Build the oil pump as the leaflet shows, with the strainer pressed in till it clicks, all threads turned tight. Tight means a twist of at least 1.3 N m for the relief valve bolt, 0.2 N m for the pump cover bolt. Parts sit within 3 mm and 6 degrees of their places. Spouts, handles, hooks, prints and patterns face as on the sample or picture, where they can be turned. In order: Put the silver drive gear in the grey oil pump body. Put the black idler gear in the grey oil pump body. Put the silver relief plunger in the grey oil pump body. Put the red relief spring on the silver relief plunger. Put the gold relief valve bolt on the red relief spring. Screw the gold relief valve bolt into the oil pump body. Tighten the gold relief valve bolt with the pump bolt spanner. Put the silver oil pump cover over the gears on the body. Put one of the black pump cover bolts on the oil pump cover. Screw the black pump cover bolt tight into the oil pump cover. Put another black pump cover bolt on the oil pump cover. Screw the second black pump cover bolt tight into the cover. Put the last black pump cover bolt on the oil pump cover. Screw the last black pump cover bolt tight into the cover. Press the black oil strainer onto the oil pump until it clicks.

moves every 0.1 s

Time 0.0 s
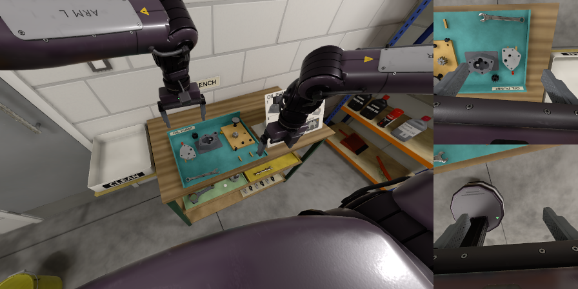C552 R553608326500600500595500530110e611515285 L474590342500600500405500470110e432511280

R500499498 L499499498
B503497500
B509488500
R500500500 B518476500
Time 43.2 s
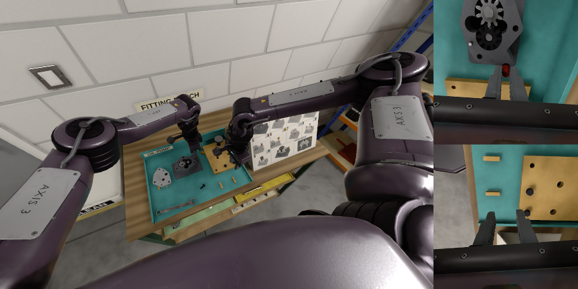C553 R521643330500600500450500587030e585539319 L473654353500600500460500592011e438558292

L499504498
L499504498
L499504498
L499503498
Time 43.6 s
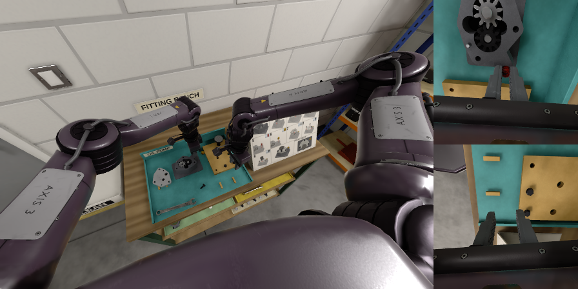C553 R521643330500600500450500587030e585539319 L473656353500600500460500592011e439560292

L499502498
hold
hold
hold
L499499498501500500511
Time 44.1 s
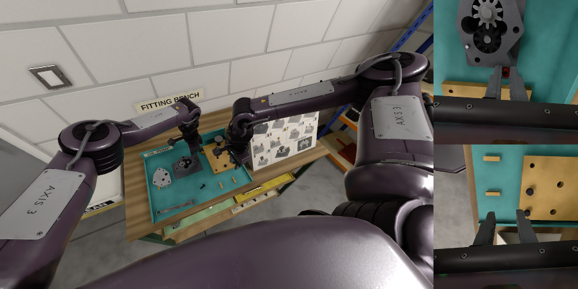C553 R521643330500600500450500587030e585539319 L473657353500600500460500592011e439560292

hold
hold
hold
L500499498
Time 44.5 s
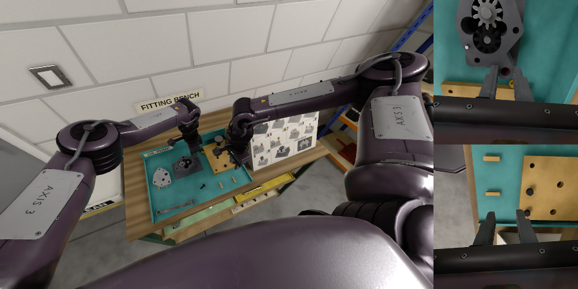C553 R521643330500600500450500587030e585539319 L473657353500600501460499592022e439560292

hold
L499494498
L499484497
R496500501 L492479491500500500540
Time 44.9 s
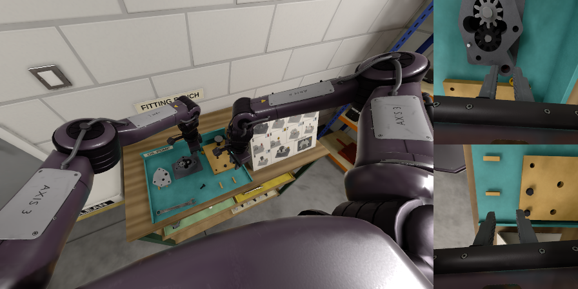C553 R521643330500600500450500587030e585539318 L473654353500600501460499592022e437558292

R490503505500500499500 L481479481500500500540e468485497
R483506511501500498500 L469483472500500499540e455479492
R475508518502500497500 L460489465500500499540e449481485
R470510522502500497500e458509513 L457494461499500500540e450488479
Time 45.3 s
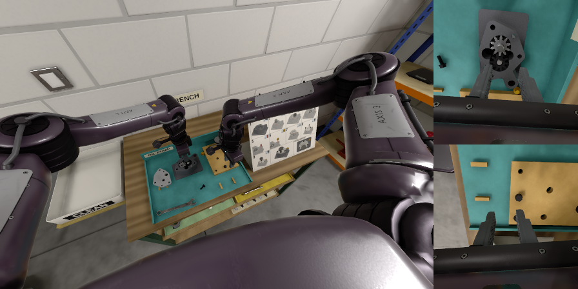C553 R514648336502600501450500587030e574542323 L460649342500600501460499592046e417552287

R467513525502500497500 L458496459499500500540e453493475
R466512527502500497500 L459494460499500500540
R466511527503500497500 L459492460500500500540
R466513526503500497500 L461494462500500500540
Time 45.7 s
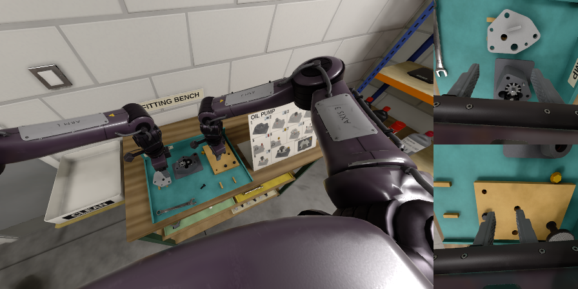C553 R499652348508600504450500587030e555545326 L442645324500600501460499592085e396547273

R466513526502500497500 L467495469
R468512525502500497500 L476497477
R474510522502500497500 L485498485
R482507516502500498500 L493498492
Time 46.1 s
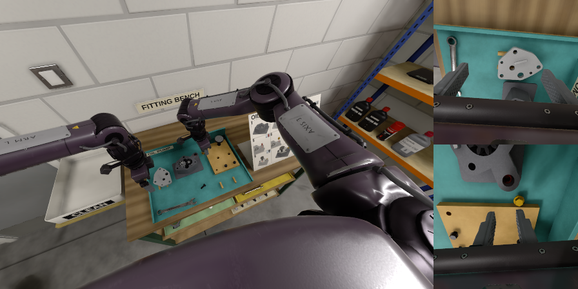C552 R486657358512599506450501587030e534553323 L432644314501600501460499592110e387546261

R490504510
R495502505
hold
R502499500501500500500 L501499499
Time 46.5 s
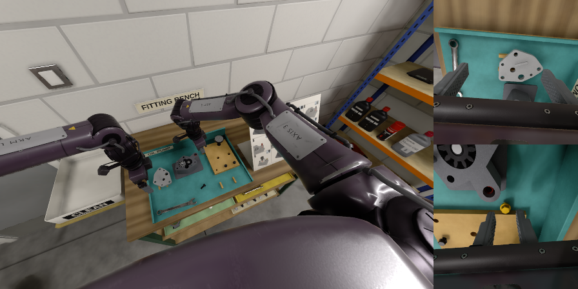C553 R481659362514599507450501587030e527556321 L431643313500600501460500592110e386546261

R502499499
hold
hold
hold
R503499499 L503499500
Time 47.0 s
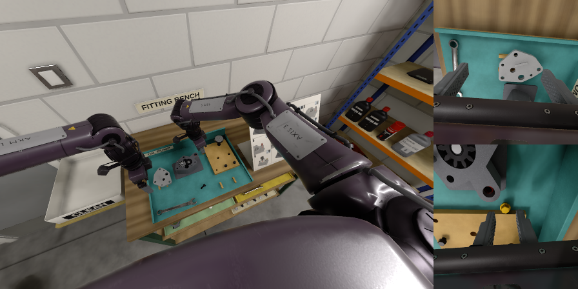C552 R481659362514599508450500587030e527556321 L430643313500600500460500592110e386546261

hold
L502499500
hold
hold
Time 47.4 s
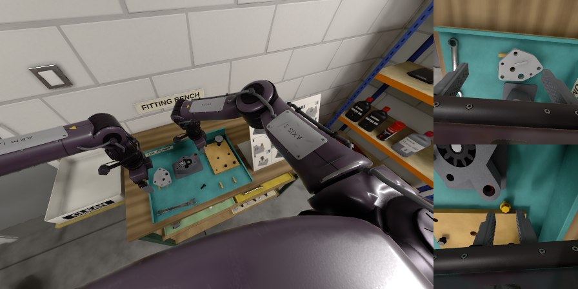C552 R481659362514599508450500587030e528555321 L431643313500600500460500592110e386546261

R502509498500499500500
R502518498500498500500
R502517499500498500500
R501509499
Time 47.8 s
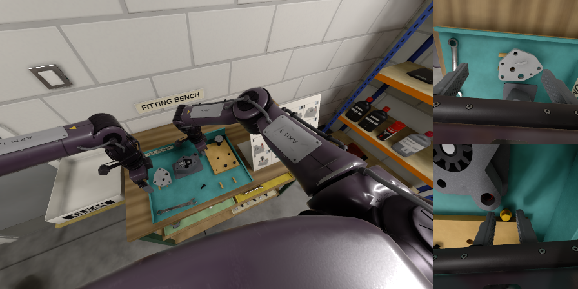C553 R482665362514599508448500585030e526559320 L431643313500600500460500592110e386546261

R502504498
R502500499
hold
R501499499500500500470
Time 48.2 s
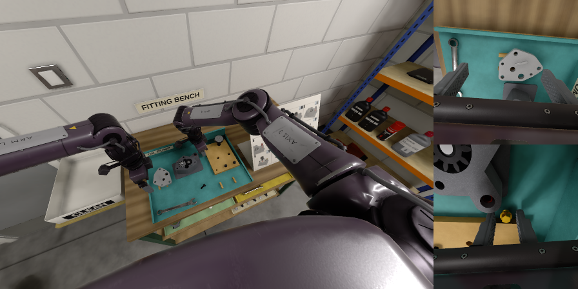C552 R482666362514599508448500585030e526560320 L431643313500600500460500592110e386546261

hold
hold
hold
hold
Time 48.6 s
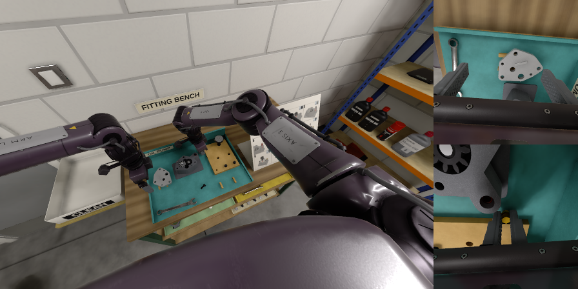C552 R481666362514599508448500585011e526560320 L431643313500600500460500592110e386546261

hold
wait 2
R502490499
R502479499500499500500
R502469498500494500500
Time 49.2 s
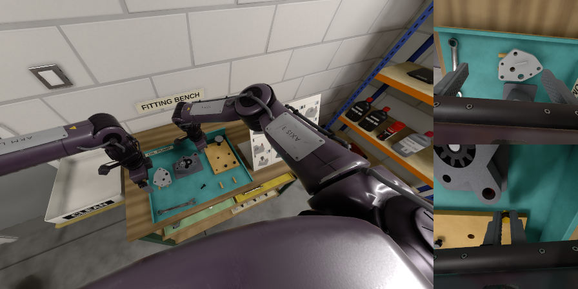C553 R482660362514599508446500584011e527557321 L431643313500600500460500592110e386546261

R500466497500486500500
R499476497500477500500
R498490495500470500500
R498497495500466500500e505487501
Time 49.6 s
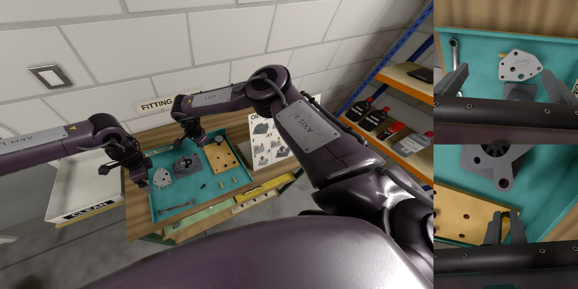C552 R480652361510599513418500558011e532548323 L431643313500600500460500592110e386546261

R498499496500465500500e503487500
R498499496499466501500e507493501 Le503497504
R498498495499467501500e511499503
R498498495500466500500e507495501
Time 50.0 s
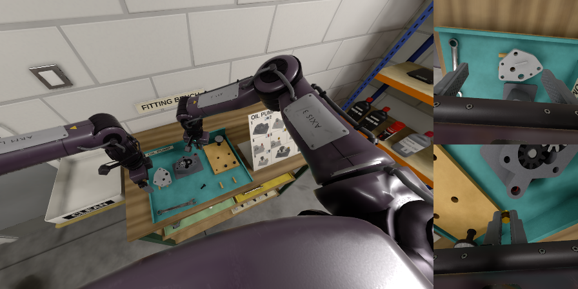C552 R479652359501599515400500509011e536543324 L431643313500600500460500592110e387545261

R497499495500465500500e506497501
R497498495500466500500e508500502
R497498495500466501500e508500502
R497500494500466501500e508503502
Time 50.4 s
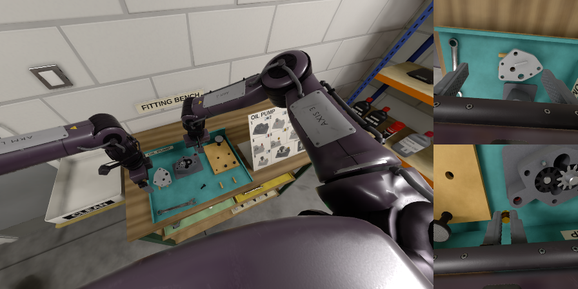C552 R477651358494599514407500462011e540542324 L431643313500600500460500592110e387545261

R498499495500466500500
R498499494500466500500e502499500
R497498494500466500500e505503501
R498498493500466500500e506507502
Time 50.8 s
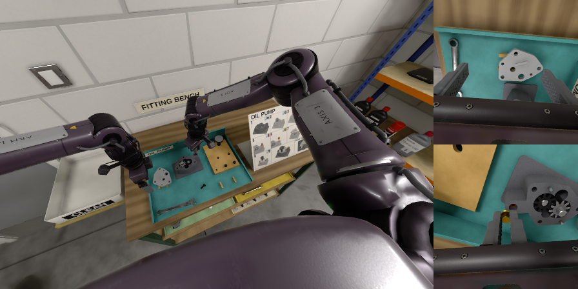C552 R475651355487599509444500417011e543541325 L431643313500600500460500592110e387545261

R498498494500466500500e502504501
R499499495500470501500e501506501
R499499495500477501500e498503500
R500499496500484500500e495500499
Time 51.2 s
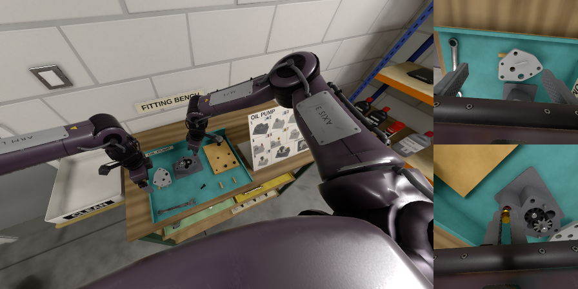C553 R475651353484599503482500402011e545542325 L431643313500600500460500592110e386545261

R500499497500490500500e494501499
R500499499500495500500
hold
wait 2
R502500499
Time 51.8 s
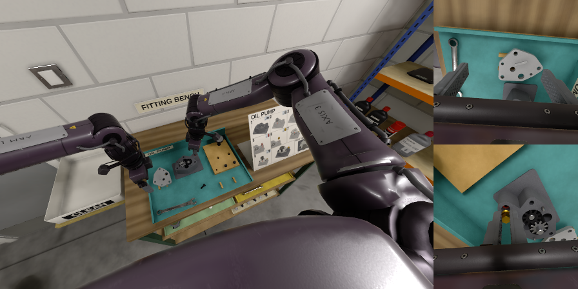C552 R474651353485599501489500401011e544541325 L431643313500600500460500592110e387544261

R502502499500499500500
R502503499
R501503499
R501504498
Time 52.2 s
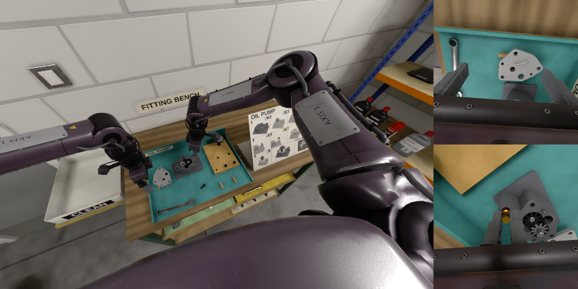C552 R475652353485599501490500400011e544542325 L431643313500600500460500592110e387544261

R501504498
R501503499
R501502499
R501501499
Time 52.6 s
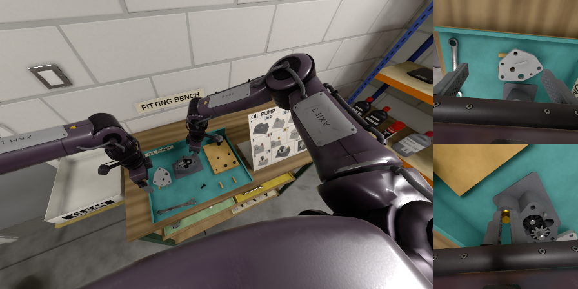C552 R475654353485599501490500400011e543543325 L431643313500600500460500592110e387544261

hold
hold
R501499499
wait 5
R501499499500500500511
hold
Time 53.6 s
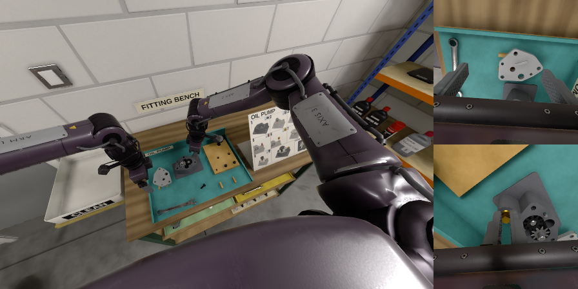C553 R475654353485599501490499400011e543543325 L431643313500600500460500592110e387544261

hold
hold
hold
hold
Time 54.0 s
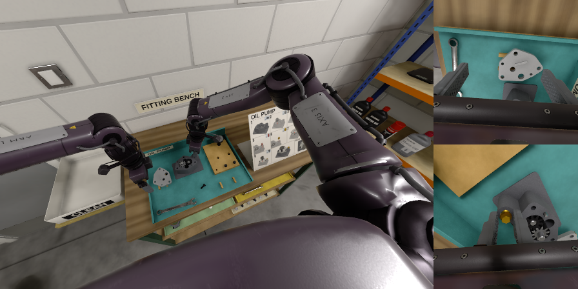C552 R475654353485599501490500400022e543543325 L431643313500600500460500592110e387544261

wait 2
R501499500
R500499500500500498500
R500499500500500495500e486505498
R499499499500501492500e478509496
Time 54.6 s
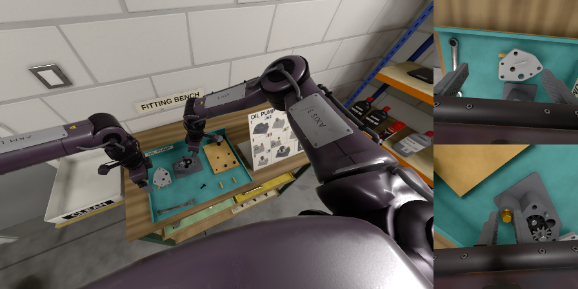C552 R474654353490599501490500401022e540544325 L431643313500600500460500592110e386544261

R498499499499501490500
R499500499499500492500
R500501499500500496500
hold
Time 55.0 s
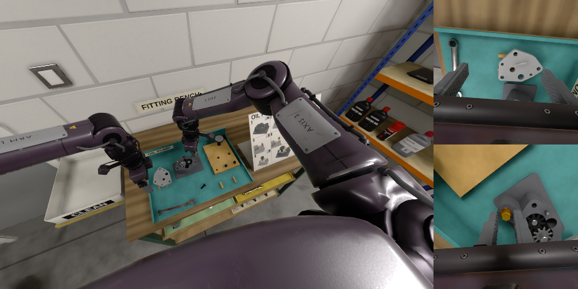C552 R474654353500600500489500401022e532546323 L431643313500600500460500592110e387544261

hold
R502499499500500500478
hold
hold
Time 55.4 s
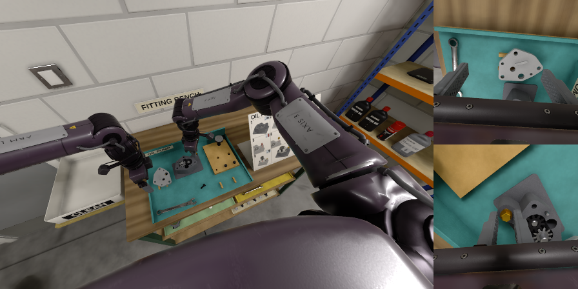C552 R474654353500600500489500401022e531546322 L431643313500600500460500592110e387544261

hold
hold
hold
hold
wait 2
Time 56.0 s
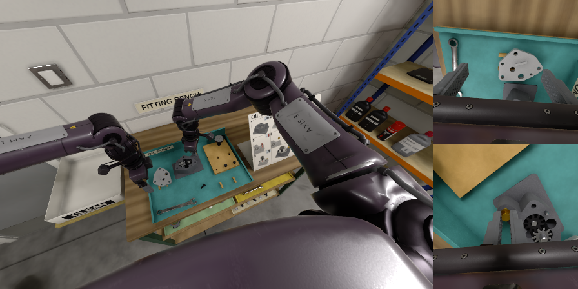C552 R474654353500600500489500401011e531546322 L431643313500600500460500592110e387544261

R501499500501523500500
R501499500501546500500
R501499500500554501500
R501499500500554500500
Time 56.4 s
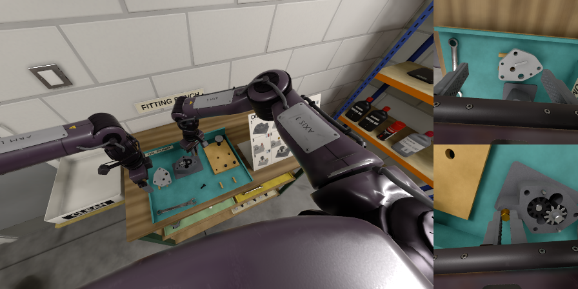C552 R473654353500600500430500428011e534550323 L431643313500600500460500592110e387544261

R501499499500554500500
R501499499501554501500
R501499499500554500500
R501499499500553500500
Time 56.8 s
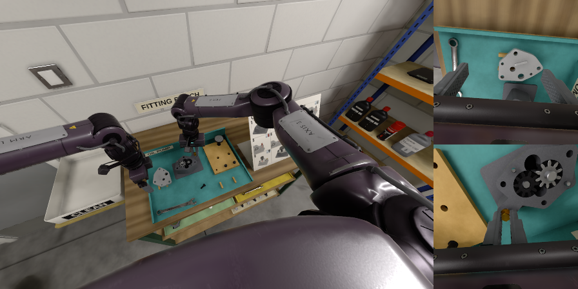C553 R474654353500600500400500503011e536557324 L431643313500600500460500592110e386544261

R500499499501553500500e499509498
R500499499500554500500e496502498
R500499499500554501500e496500500
R500499499501553500500e496500499
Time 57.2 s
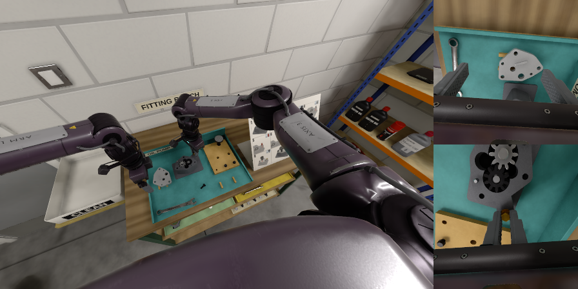C552 R474655353500600500435500576011e536559324 L431643313500600500460500592110e386545261

R500499499500553500500e495503499
R500499499500554501500e497502500
R500499500501554500500e495500499
R500499500500553500500e497501498
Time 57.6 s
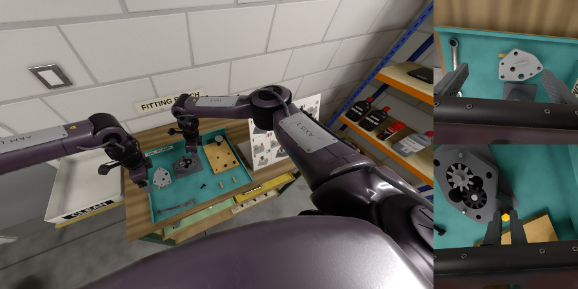C552 R474655353500600500502500600011e536559324 L431643313500600500460500592110e386545261

R500499500500553501500e497501500
R500499500501554500500e495498499
R500499500501554500500
R500499500500550501510e497502500
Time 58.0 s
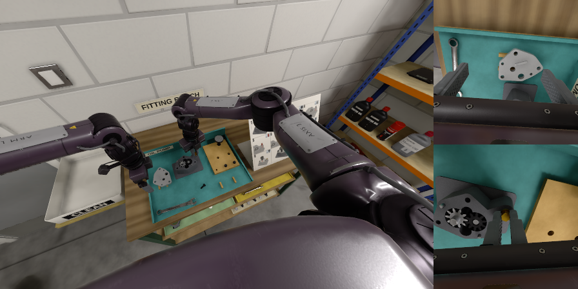C552 R474655353500600500575500566011e536560324 L431643314500600500460500592110e386545261

R500499500500531501509
R500499500501510500500
hold
hold
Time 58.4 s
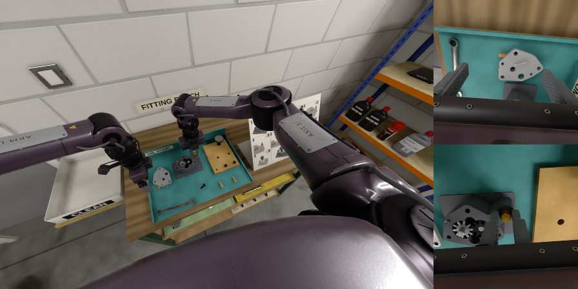C552 R473654353500600500590500543020e536559324 L431643313500600500460500592110e387544261

hold
hold
hold
R502499499500478500500e495493499
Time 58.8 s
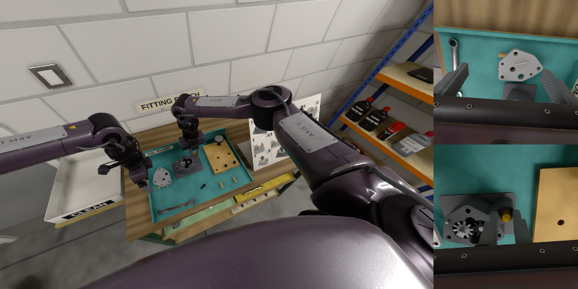C552 R473654353500600500590500543020e537559324 L431643313500600500460500592110e387544261

R502500499500455500500
R501499499500448500500
R501499499500448500500
R501499499500448500500e490486499
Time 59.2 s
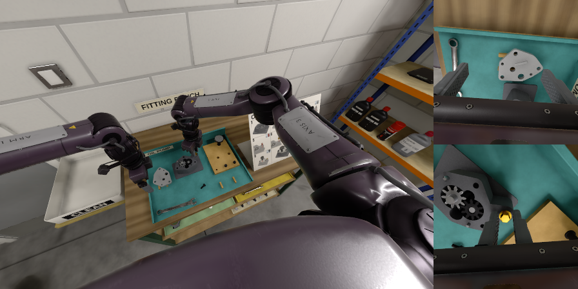C553 R474655353500600500528500596020e535554324 L431643313500600500460500592110e387544261

R501499499500448500500
R501499499500448500500
R501499498500448500500
R501499499500448500500
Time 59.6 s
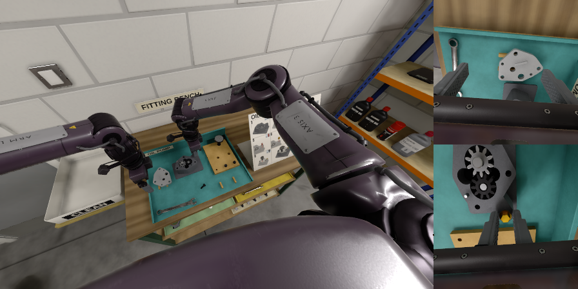C552 R473655353500600500450500586020e532548323 L431643313500600500460500592110e387544261

R502499499500448500500e497498500
R501499499500448500500e499504501
R502500499500448500500e499504501
R501500499500448500500e498502501
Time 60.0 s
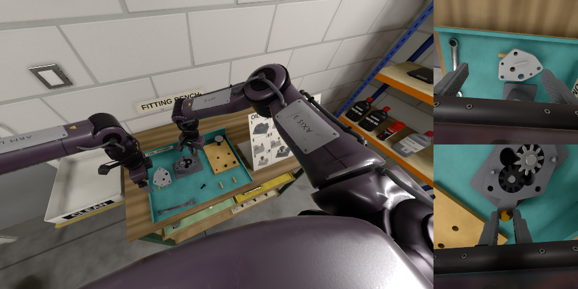C552 R473655353500600500406500533020e532547323 L431643313500600500460500592110e387545261

R501499499500448500500e497503499
R501499499500448500500e497503499
R501499499500448500500e497501500
R502499499500448500500e498501500
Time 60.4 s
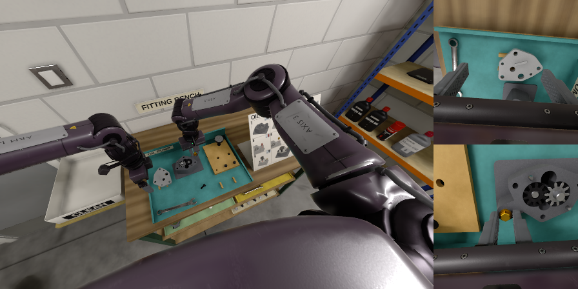C552 R474655353500600500411500455020e532547322 L431643313500600500460500592110e387545261

R502499499500448500500e498501500
R501499499500448500500e498502500
R501499499500448501500e498501499
R501500499500448500500e498503500
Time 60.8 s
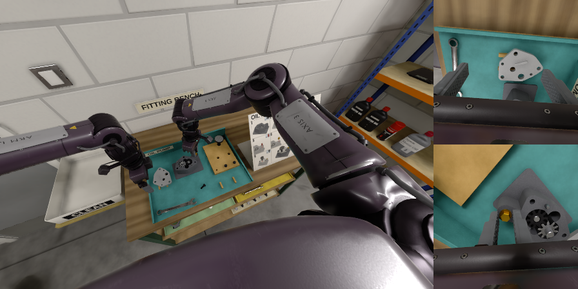C552 R474655353500600500480500402020e532547323 L431643313500600500460500592110e387545261

R502499500500448500500e498503500
R502500499500448500500e497501499
R501499499500448500500e496499499
R501499498500448500500
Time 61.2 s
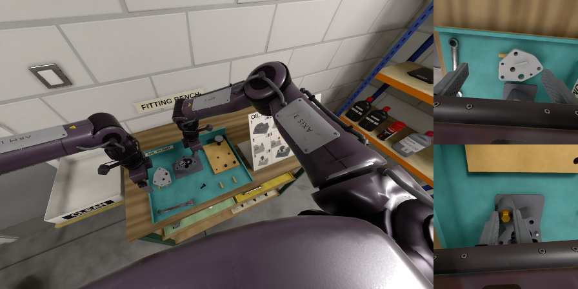C553 R474655353500600500549500413020e531546322 L431643313500600500460500592110e387544261

R501498499500452500500
R502499499500470500500
R501499500500490500500
hold
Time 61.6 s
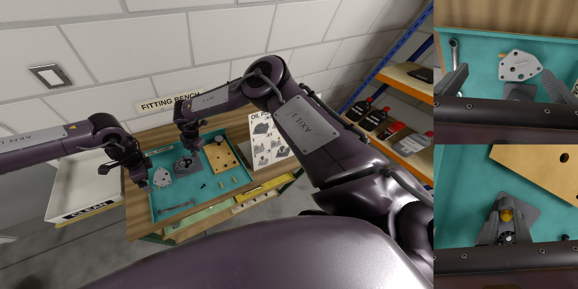C552 R474655353500600500583500444020e530543322 L431643313500600500460500592110e387544261

R502500499500500500480
hold
hold
hold
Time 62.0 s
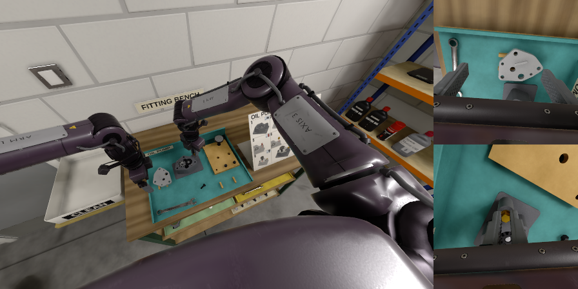C552 R474655353500600500583500444012e529543321 L431643313500600500460500592110e387544261

hold
hold
R500499499500504500500
R500499499500523500500
R500499499501542501500
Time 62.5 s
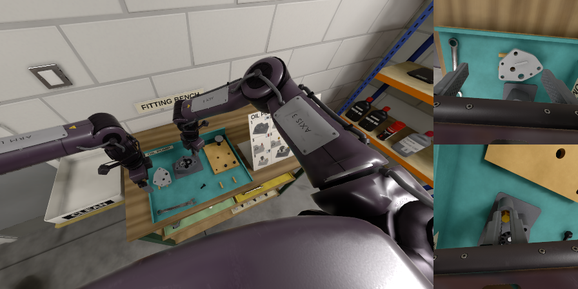C552 R474655353500600500573500432011e530544322 L431643313500600500460500592110e386544261

R500499499500551501500
R500499499500553500500
R500499499501553500500
R500499499500553501500
